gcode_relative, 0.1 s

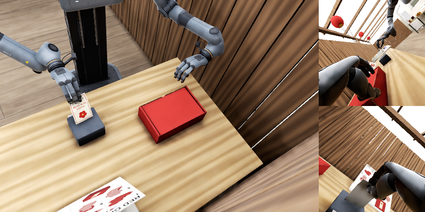R 509 -198 174, 73 11 -67, 66 11 74, 0, tips 16 40 122, 24 50 124, 6 53 124, -13 47 119. L 504 282 112, 25 -55 -80, -16 79 -60, 43, tips 17 -17 124, 26 -76 124, 6 -77 124, -15 -76 121. Base. Camera 1091 -253 1055, -42 33 -84, 41 90 14

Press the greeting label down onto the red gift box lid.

T1 G91 G1 X-0.7 Y0.3 Z6.7 A-0.1 B0.2 C0.0 S0.0
